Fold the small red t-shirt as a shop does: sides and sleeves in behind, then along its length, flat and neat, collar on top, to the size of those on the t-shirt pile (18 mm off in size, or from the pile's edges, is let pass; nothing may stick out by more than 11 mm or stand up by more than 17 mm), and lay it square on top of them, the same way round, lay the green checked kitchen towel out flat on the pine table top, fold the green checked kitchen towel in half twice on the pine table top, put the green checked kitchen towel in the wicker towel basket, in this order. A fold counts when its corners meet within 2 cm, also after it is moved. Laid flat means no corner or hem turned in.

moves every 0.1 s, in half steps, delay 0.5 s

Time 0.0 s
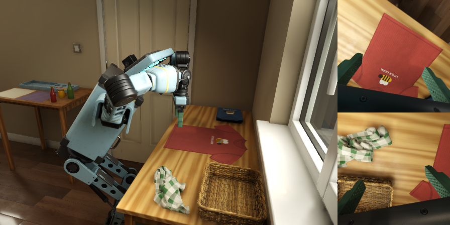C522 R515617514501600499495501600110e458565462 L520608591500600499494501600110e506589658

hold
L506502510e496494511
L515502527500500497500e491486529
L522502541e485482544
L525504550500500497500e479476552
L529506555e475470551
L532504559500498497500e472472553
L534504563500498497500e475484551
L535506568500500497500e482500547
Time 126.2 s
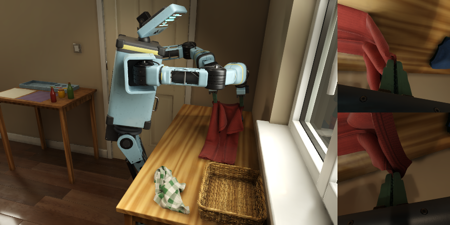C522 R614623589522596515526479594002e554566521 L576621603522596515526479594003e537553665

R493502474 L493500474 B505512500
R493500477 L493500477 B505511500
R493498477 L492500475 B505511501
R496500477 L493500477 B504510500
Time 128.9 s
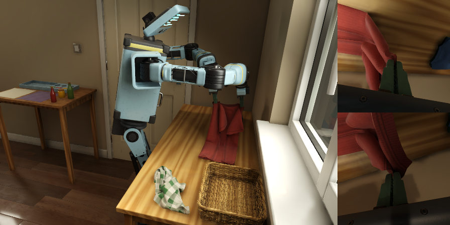C522 R615627593521597514526480594002e555567526 L577625607522597514526480594003e542557670

R511540543 L511540543497500500500
R510542542498500501500 L510542542e502514536
R508540540497500500500 L510538539498500501500e499514533
R510536539497500500500 L510536539498500501500e499518533
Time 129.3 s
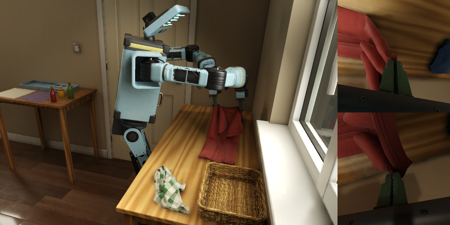C522 R617635601521597512526482595002e558571535 L579633615521597513526482595003e543561678

R510534536 L509534538497500500500e498516531
R507534533 L507534533497500500500e498516528
R506526529499500498500 L507526526498500501500e498514523
R504522523497500500500 L504522520498500501500e499512517
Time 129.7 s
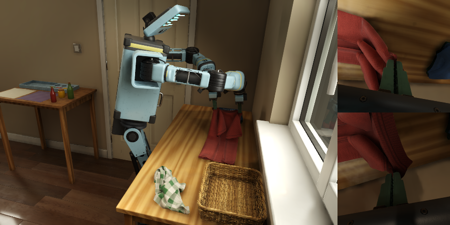C522 R619644610521597511526484595002e560576547 L582642624521597511526484595003e543565686

R503510513 L503512513
hold
hold
hold
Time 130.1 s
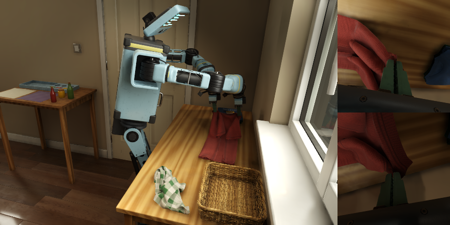C522 R621650617521597510526485595002e561580557 L583649631521597509526485595003e543569692

hold
hold
hold
R500498500 L500498500
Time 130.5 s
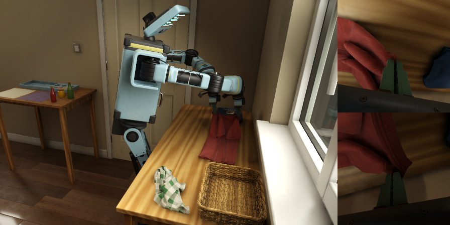C522 R622653619521597508526486595002e561581559 L584651633521597509526486595003e543570694

hold
R500496500e508496493 L501496502e507502505
Re515500487 Le511506509
R502500499e518508482 Le516510513
Re520510480 Le518510511
R502494499e520512480 Le518512511
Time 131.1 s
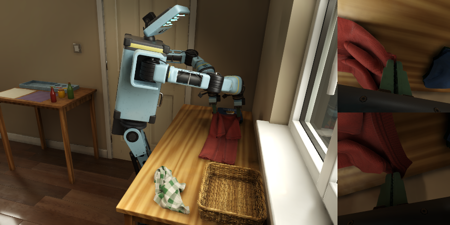C522 R622652619521597509526486595002e561581559 L584651633521597509526486595003e543570694

Re520516480 Le519516513
Re520520480 Le517518514
R500496500e520522483 Le517522514
Re518522484 Le516524513
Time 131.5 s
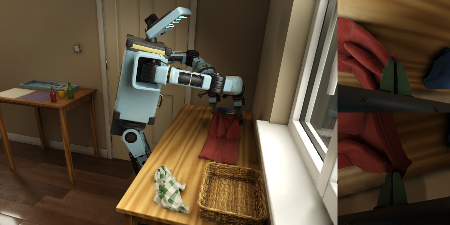C522 R622653619521597509526486595002e564583556 L584651634521597509526486595003e546572696

Re517526486 Le515524511
R500498500e515526487 Le513524510
Re512526490 L500498500e512526508
R500498500e512526492 Le508526506
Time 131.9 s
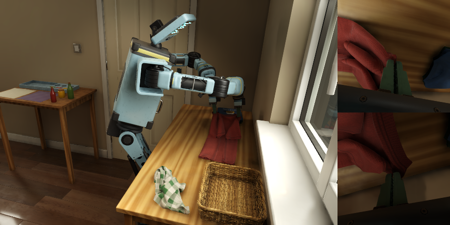C522 R622652619521597509526486595002e569587552 L584651634521597509526486595003e550576699

Re510526494 Le507524505
R500502497e509526495 L500502500e507524505
Re507522496 Le505522503
Re507520499 Le505520503
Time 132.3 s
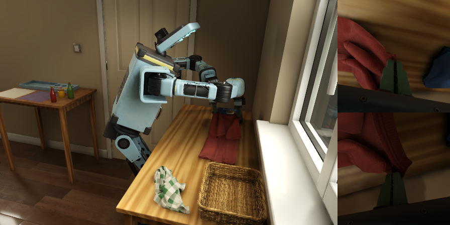C522 R622652619521597509526486595002e572593549 L584651633521597508526486595003e553582701

R498502501e507522499 Le504520502
Re507526499 Le505524503
Re506520500 L500500500e503520503
Re504514502 L500502500e503514500
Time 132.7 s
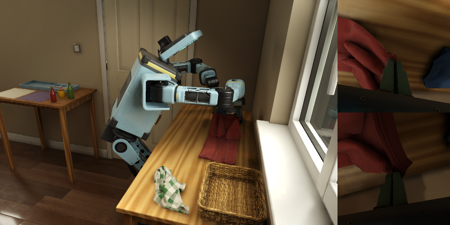C522 R622652619521597509526486595002e574599547 L584651633521597509526486595003e554588703

R500500500e504510502 Le500512500
R500504500e503512500
Re502510499 L500502500
R500500500500500500500
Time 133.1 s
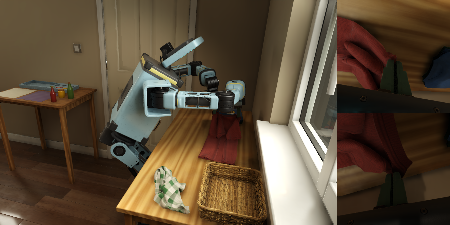C522 R621652619521597509527486595002e575604547 L584651633521597508526486595003e555592703

R500504500
hold
hold
hold
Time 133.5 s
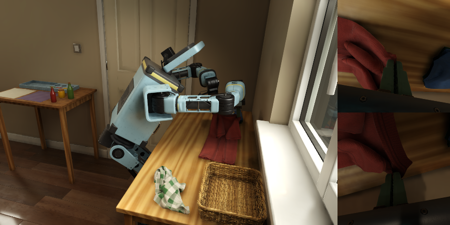C522 R622652619521597509526485595002e576605547 L584651633521597509526486595003e555594703

hold
R500502500
hold
R500504500 L501502502
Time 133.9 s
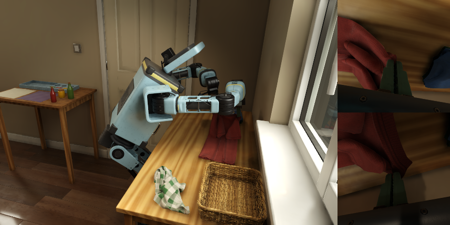C522 R622652619520598509527486595002e576606547 L584651633521597509526486595003e555594703

R502510506497500500500 L501510507498500501500
R503518513496500501500 L503520513497500503500
R504526520496500501500 L506526519496500501500
R505530522496500501500 L505530522496500501500
R507532523496500501500 L505532525496500501500
R508534525496500501500 L507534526496500501500
R508538528496500501500 L508536528494500502500
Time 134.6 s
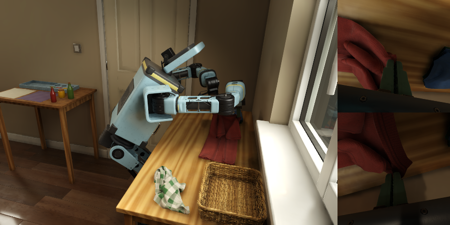C522 R622655621520598507527488596002e576606549 L584653635520598507527487596003e555596705

R508538530497500500500 L508538530
R508538530496500501500 L506540529496500501500
R506538529496500501500 L508538528494500502500
R508538528494500500500 L508536528494500502500e489518528
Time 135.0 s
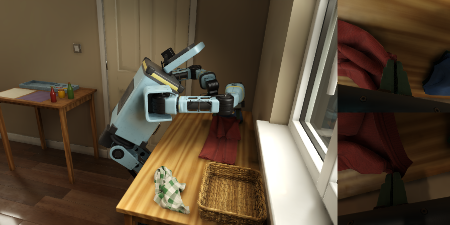C522 R623661625519598504527491596002e577610557 L585659639519598505526490596003e554601711

R507536526494500500500 L507536526496500501500
R505532525496500501500 L507534523496500501500
R505530522496500501500 L507532523496500501500
R506526519 L506526519496500501500
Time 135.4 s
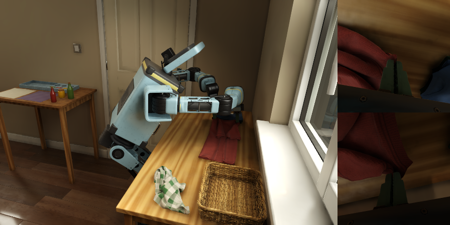C522 R625669631518598501527494596002e577614566 L587668646518598501527494596003e552607718

R505520515497500500500 L503520516
R502512509 L502512509
hold
L500500500
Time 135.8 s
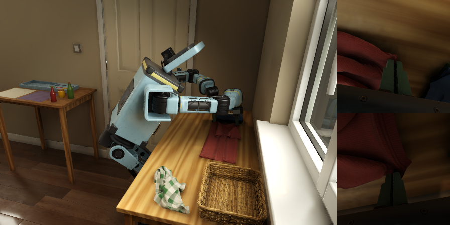C522 R627677637517598497527498596002e576617576 L589675651517599497527498596003e550611723

hold
hold
R501506504 L500504503
R502512506 L501512504
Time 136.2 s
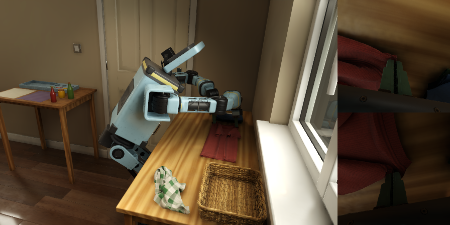C522 R627680640517598495527500596002e575619579 L589679654516599496527500596003e549613725

R502516506 L502516506498500501500
R502516506 L504518507
R501512507 L502516506
R501510507500500500510 L501514504
R500506503500500500508
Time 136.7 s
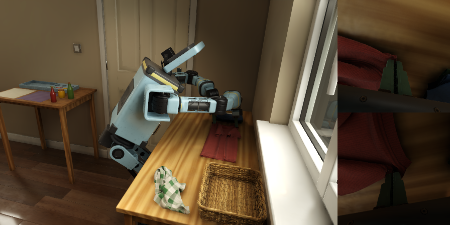C522 R627681640517598495527500596002e575620580 L589680654516599496527500596003e549614726

hold
R502500499 L500500500
R502500499500500500510
hold
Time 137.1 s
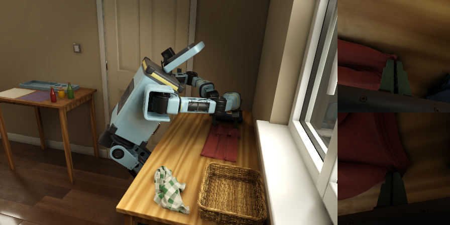C522 R628684641517598495527500596002e574621583 L590683656516599495527500596003e549616726

hold
hold
hold
hold
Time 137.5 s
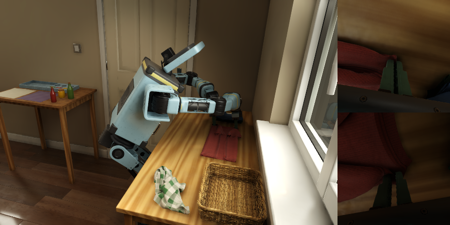C522 R628685642517598495527500596010e574621583 L590684656516599495527500596003e548616727

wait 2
R500498500
R498490501
R497478500500500503500
R497462500e503474497
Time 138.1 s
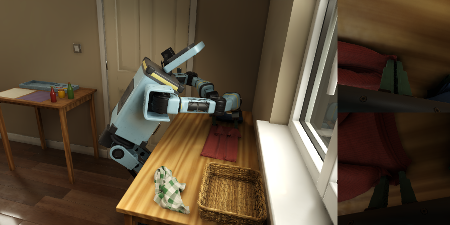C522 R628685642517598495527500596020e574621583 L590684656516599495527500596003e548616727

R496454501500500503500
R494454500501500504500
R493462498501500504500
R490474495501498504500
R489482494500496503500
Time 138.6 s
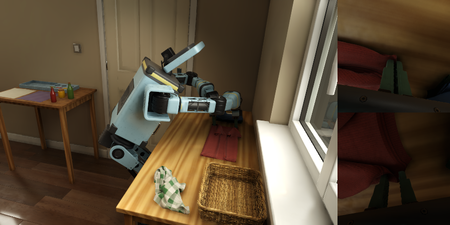C522 R628680642516599495527500596020e574618582 L590684656516599495527500596003e548616727

R487486488500494503500
R484486482500490503500
R479488476500486503500
R478488471500482503500
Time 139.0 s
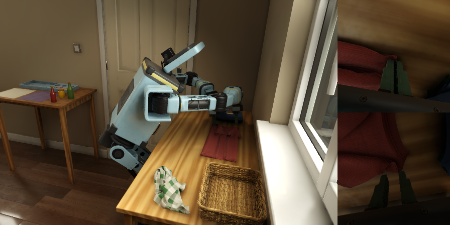C522 R626671641513599496526500597020e575614581 L590684656516599495527500596003e548616727

R476488466501480504500
R473490463500478506497
R472490461498474504500e502490451
R470490459498472504500e499488443
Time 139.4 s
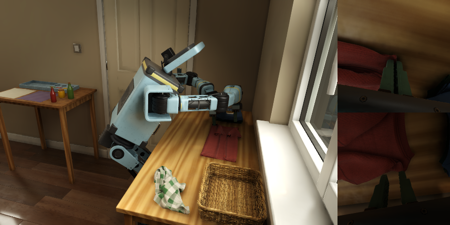C522 R622668637511599497517501599020e576613574 L590684656516599495527500596003e548616727

R468492456498470504500
R467494452498470504500
R467492452498470504500
R467492452498468504500
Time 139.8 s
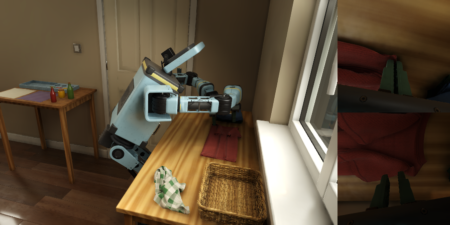C522 R616666630509600499501501600017e577612562 L590684656516599495527500596003e548616727

R468494454498466504500
R468494454498466504500
R468494454498468504500
R469494455498468504497e485492452
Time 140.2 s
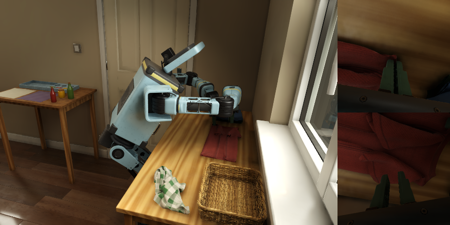C522 R609664620507600500478502598017e576611549 L590684656516599495527500596003e548616727

R471496457498468504497
R473496460498470504500
R474496464498472504500
R477494467500474503500
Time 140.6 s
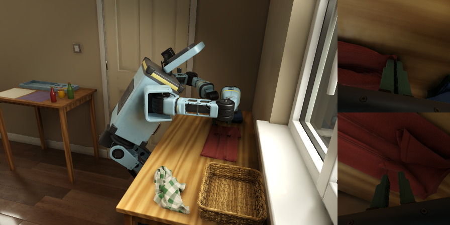C522 R601663609505600500454502589017e574611538 L590684656516599495527500596003e548616727

R481496472500476503500
R483496477498480504500
R490498488
hold
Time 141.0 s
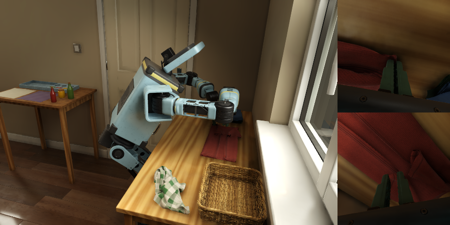C522 R595662600502600500434501575014e570610528 L590684656516599495527500596003e548616727

R500500500500500500500
hold
R503500500
R510502505500510500500
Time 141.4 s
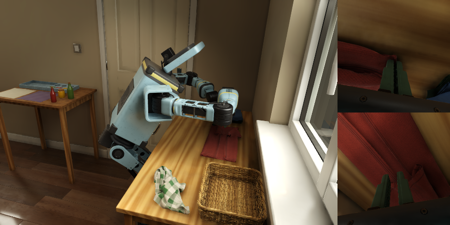C522 R591661596500600500424500565014e568610524 L590684656516599495527500596003e548616727

R518504508500522500503
R523504512500528500500 L500502500
R527504513500528500500 L500502500500500500510
R529504515500530500500e508492519 L500502500500500500508
R533504517500534500500e510494523 L500500500500500500512
R536504517500534500500
